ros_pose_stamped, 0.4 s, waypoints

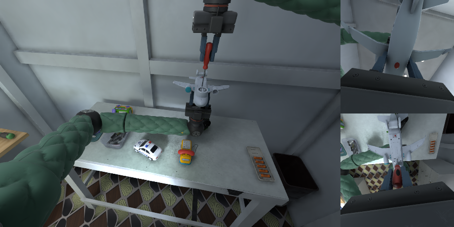R 628 -29 540, 2 1 -100, 12 -99 -1, 22. L 650 -28 395, 0 0 100, 0 100 0, 51. Base. Head 9 39. Camera 149 13 685, 76 13 -64, 16 -99 0
right_pose: {position: {x: 0.6276, y: -0.0290, z: 0.5397}, orientation: {x: -0.998, y: -0.060, z: -0.011, w: 0.003}}
right_gripper: {position: 0.0216}
left_pose: {position: {x: 0.6501, y: -0.0280, z: 0.3953}, orientation: {x: -0.001, y: -0.002, z: 0.001, w: 1.000}}
left_gripper: {position: 0.0513}
base: {forward: 0.0000, left: 0.0000, turn_left: 0.000}
head: {pan: 0.164, tilt: 0.681}

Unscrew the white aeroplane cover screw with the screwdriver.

right_pose: {position: {x: 0.6272, y: -0.0281, z: 0.5447}, orientation: {x: -0.944, y: -0.329, z: -0.012, w: -0.001}}
right_gripper: {position: 0.0003}
left_pose: {position: {x: 0.6504, y: -0.0279, z: 0.3973}, orientation: {x: -0.001, y: -0.001, z: 0.000, w: 1.000}}
left_gripper: {position: 0.0413}
